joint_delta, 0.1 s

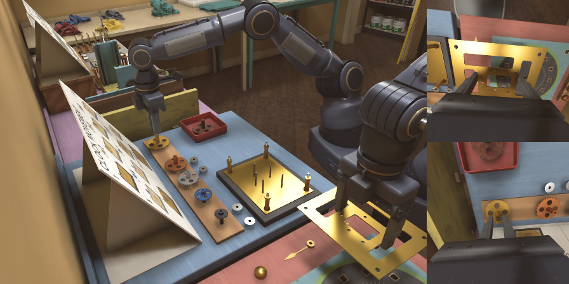R joints 0 49 -29 49 3 79 -19, 608 -373 69, 0 0 -100, -1 100 0, 20. L joints -44 22 -45 101 -5 63 4, 431 208 105, 0 0 -100, -1 100 0, 88. Torso joints 453. Base. Camera 836 442 553, -38 -74 -55, -87 48 -5

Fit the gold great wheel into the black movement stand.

R504506502511501482499500 L499499500499500502500490 B500500500
